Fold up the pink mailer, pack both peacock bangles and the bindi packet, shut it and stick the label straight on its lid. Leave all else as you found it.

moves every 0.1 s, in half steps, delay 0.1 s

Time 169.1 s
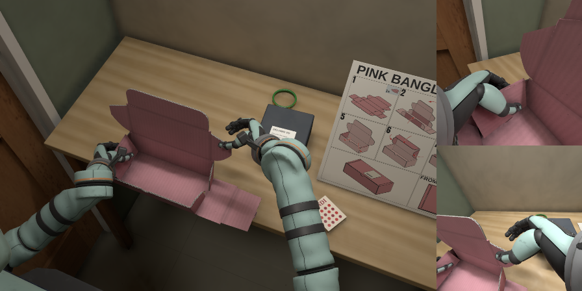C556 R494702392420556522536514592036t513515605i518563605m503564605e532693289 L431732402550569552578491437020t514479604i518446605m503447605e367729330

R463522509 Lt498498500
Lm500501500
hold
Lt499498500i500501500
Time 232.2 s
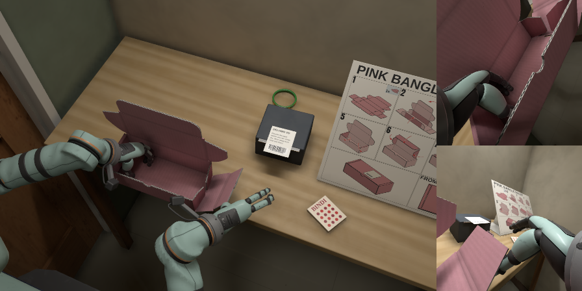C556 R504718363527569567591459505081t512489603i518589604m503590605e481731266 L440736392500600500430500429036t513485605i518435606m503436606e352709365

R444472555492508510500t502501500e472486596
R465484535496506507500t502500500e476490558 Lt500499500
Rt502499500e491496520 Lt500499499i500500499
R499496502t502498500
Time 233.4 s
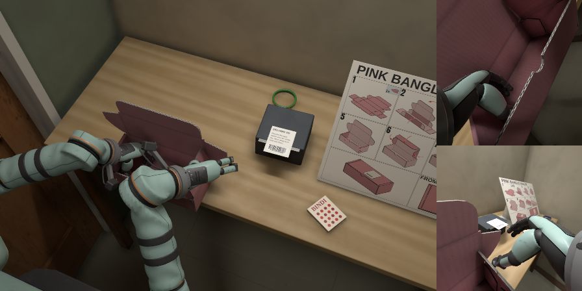C556 R487707378511574566599488497059t512504605i518576605m503576605e470726294 L440736392501600500430501429029t513480604i517436605m504440605e352709365

R472528514505502523500t501515499i500490500m500495500e497500501 Lt500501500i500505500
R475532511504502525500t502524496i500484499m500491499e503502497 Lt499504501i500503500m500498500
R482534509504500525500t500493500i500501500m500499500e511502493 Lt499505501i500502500m500498500
R489534509502500524500t499483500e515502492 Lt499506501
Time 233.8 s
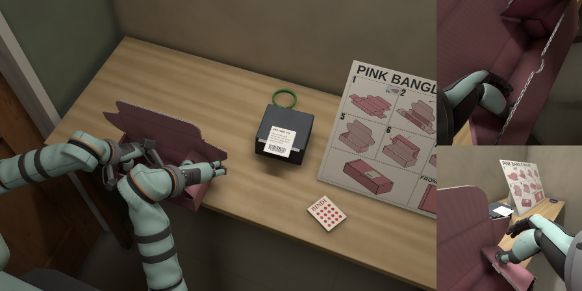C556 R481713381500573569600504496037t514520604i518567605m503572605e470726294 L441736392502600501430502429026t514476603i517437605m503439605e352709365

R496532507501500517500t498476501e515502492 Li500501500
R501528504499498508500t498482499 Lt499507501
R503526503499500502500t498488499
R506522502t498493499
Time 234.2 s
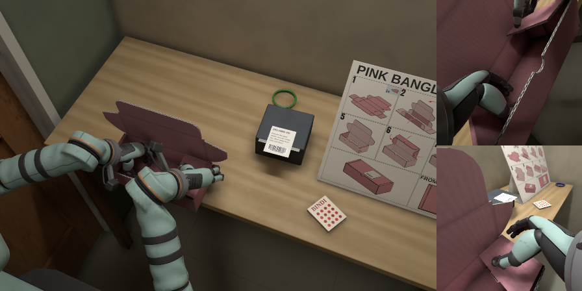C556 R479720382490571569598517496059t514502604i518573606m503573605e473726292 L441736392501600501430501429027t514477603i517437605m503438605e352709365

R504512501t498498499
Rt498502500 Lt499507501
Rt498504500
Rt499506501
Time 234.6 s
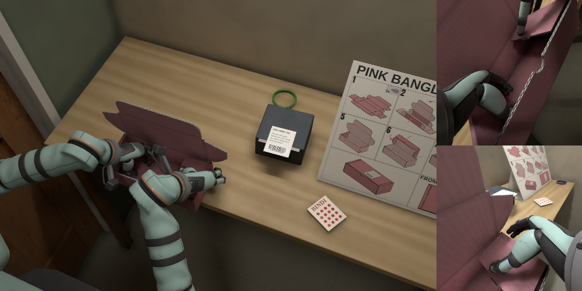C556 R480724383491572569598517496064t512496603i518573606m503573605e474727291 L441736392501600501430501429028t513478603i517436605m504438605e352709365

Rt499506501 Lm500499500
Rt499506501 Li500501500
Rt500506500 Lm500499501
R501500503t500506500
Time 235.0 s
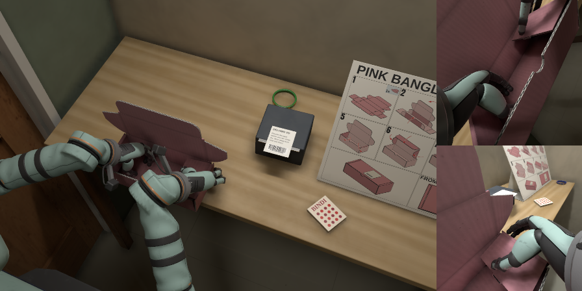C556 R480724383491572569598517496060t512501604i518573606m503573605e474727291 L441736392501600501430501429028t513478603i517436605m504437604e352709365

Rt500505500
Rt500504500
hold
hold
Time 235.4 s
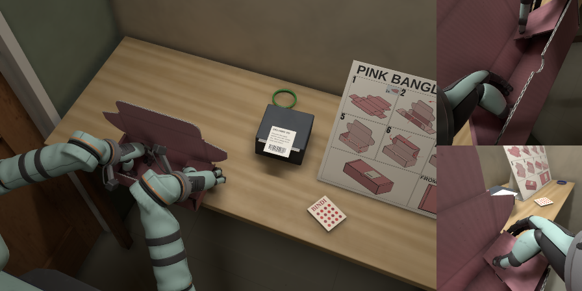C556 R480724383491572569598517496055t513506604i518573606m503573605e474727291 L441736392501600501430501429029t513478603i518436605m504437605e352709365

hold
R501506498501502498500t500507500i500496500m500495500
R501512498501502496500t500506500
R501512498502502494500i500496500m500495500
R503512499502502494500i500501500m500495500
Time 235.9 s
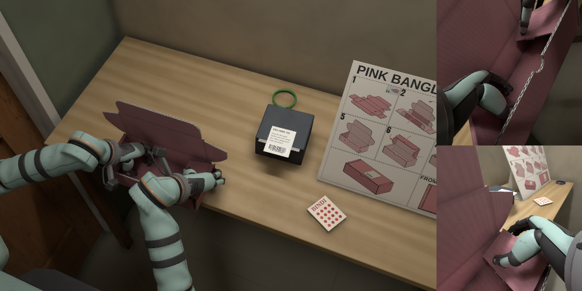C556 R480726383493571570599515495050t514507604i518570606m503569605e475727290 L441736392501600501430501429029t513478603i518436605m504437605e352709365

R503512499501502496500t499505500i500501500m500495500
R503510499501502496500m500495500
R503508499501504496500t499500500m500495500
R503508499501504496500t499500500m500495500
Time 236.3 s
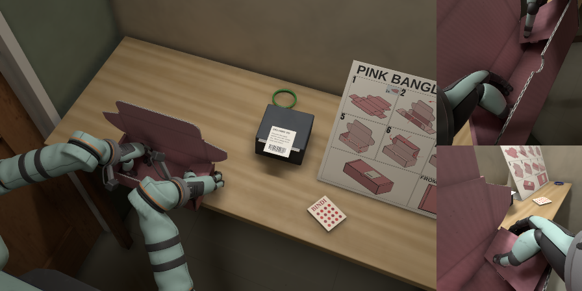C556 R481728382496570571599512493046t514509604i518571606m503563605e476727289 L441736392501600501430501429029t513478603i518436605m504437605e352709365

R503508499503502497500m500495500
R503506499503502497500m500495500
R501506498501502496500m500495500
R501504498501502496500m500499500
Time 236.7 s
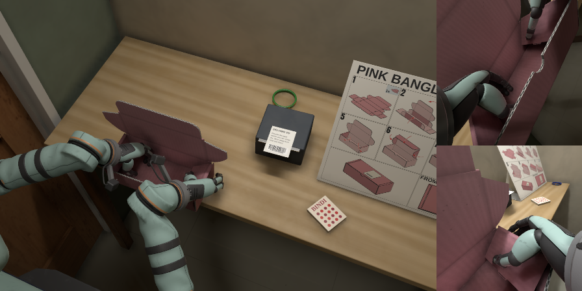C556 R481730382499569572599510492044t514507604i518571606m503558605e477728287 L441736392501600501430501429029t513478603i518436605m504437605e352709365

R501504498t500513499i500493500m500498499
R501504498t501526496i500485498m500494497
R503504497t501533492i500480496m501491496e513500498
R506502496t501525493m501491496e513500498
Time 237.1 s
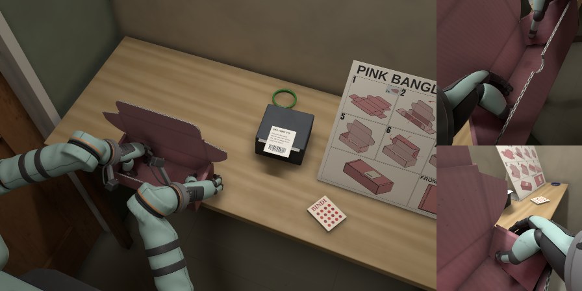C556 R482731382500569573599509491025t514520604i518560605m503554604e477728287 L441736392501600501430501429029t513478603i518436605m504437605e352709365

Rt501516495i500488497m500486496
Rt500519493i499489497m500484495
Rt500520492
R501500498t501525490i499488496m501484494
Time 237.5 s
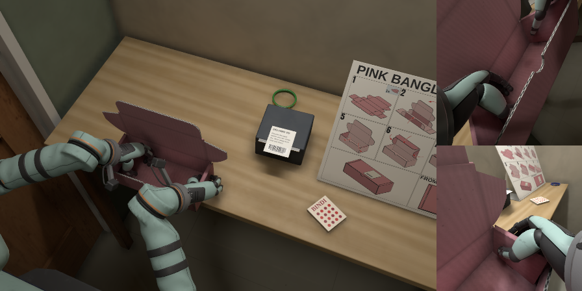C556 R482731381501569573599509491014t515524603i517552603m503550604e479728286 L441736392501600501430501429029t513478603i518436605m504437605e352709365

Rt501526490m501483494
hold
hold
Rm499483491
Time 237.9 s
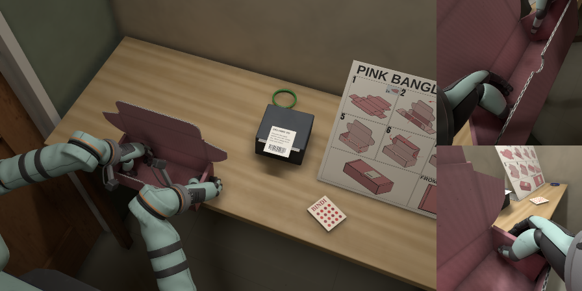C556 R483731381501569572599508491009t516527603i517549603m507549606e479728286 L441736392501600501430501429029t513478603i517436605m504437605e352709365

hold
Rt499521491i500490496m499481490
hold
hold
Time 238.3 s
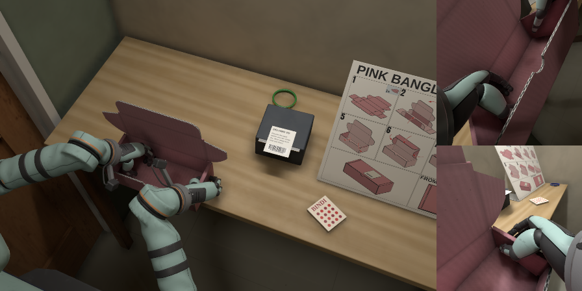C556 R483731381501569572599508491004t515530603i517547602m503546606e479728286 L441736392501600501430501429029t513479603i517437605m503438605e352709365

hold
R495504503t499519492i500493498m501487494
R495510503t498514494i500496499m501488494
R495516503t498511496i500498500m501489495
R495518503t497508497i500499500m502490495
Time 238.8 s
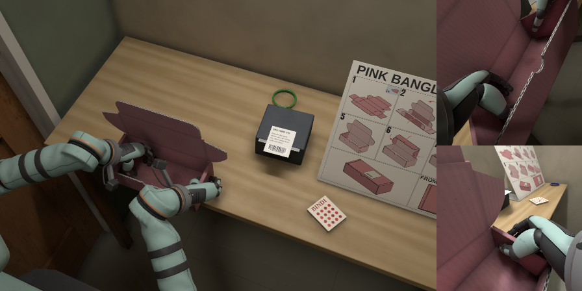C556 R483732381501568573599508491005t515530603i517548603m503546606e479728286 L441736392501600501430501429029t513479603i517436605m503437605e352709365

R495520503t496506498i501500500m501490496
R496520505t495505498m501491496
R496520505t499507498m500493497
R497520503t499506498i499500500
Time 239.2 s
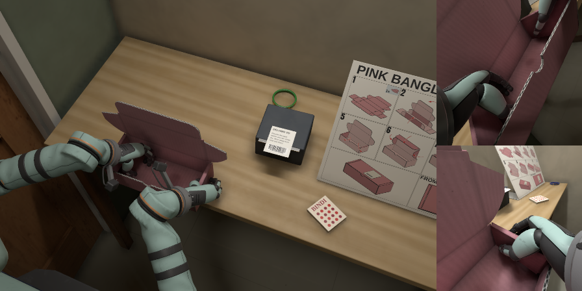C556 R483733381502569573599508490006t515529603i518549603m503547606e479728285 L440736392501600501430501429029t513479603i517436605m503437605e352709365

hold
Rt498505499m500492497
R499516504
Rt498504499
